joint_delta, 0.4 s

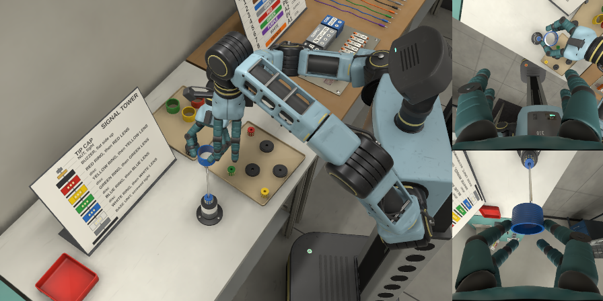R joints 74 23 -52 89 -97 82 76, 537 23 314, 18 61 -77, -96 28 1, 46, tips 18 -31 131, 19 31 131, -19 23 130, -19 -23 130. L joints 151 6 -134 55 -26 106 -57, 469 100 515, 0 0 -100, 0 -100 0, 112, tips 19 66 131, 19 -66 131, -19 -66 131, -19 66 131. Torso joints 709. Base. Camera 421 740 1331, 5 -58 -81, -100 -9 0

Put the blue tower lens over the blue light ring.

R504475489494486486514486t500505499i500492499m500501500r500499500 B500500500
